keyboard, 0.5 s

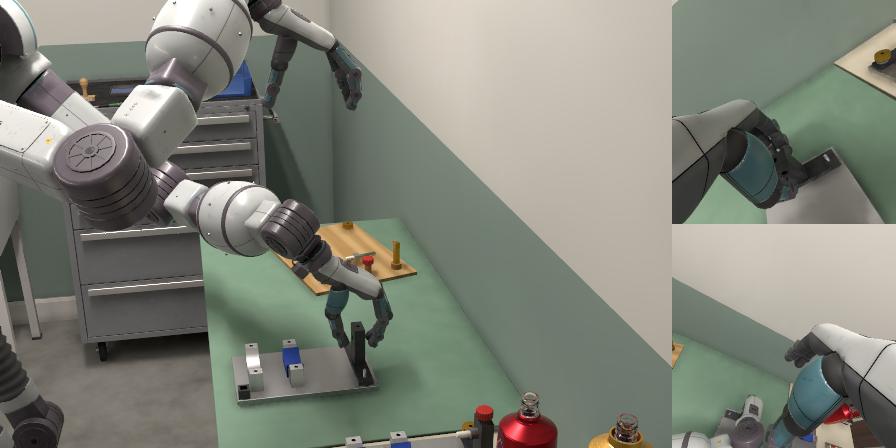R -51 370 1521, 0 100 0, 100 0 3, 119, tips 21 -14 152, 30 130 154, 6 130 155. L 28 819 1478, 1 100 0, -98 1 -19, 34, tips 21 -31 153, 33 -85 155, 9 -86 155. Camera 892, -1 37 93, 100 2 0

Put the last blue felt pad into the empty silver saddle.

L> r58 w9 z5 thumb 0 1 0 index 0 -1 0 middle 0 -1 0
